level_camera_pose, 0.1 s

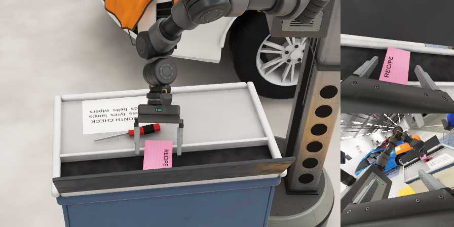R 35 745 1736, 31 17 -93, -89 39 -23, 110. L -15 1081 1063, -1 72 -69, -100 0 2, 100. Camera 2059, 1 67 75, 100 -2 0
R509686684531517407411539477110 L496770516499572431400500502100

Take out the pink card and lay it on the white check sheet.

L496774516499572431400500502100
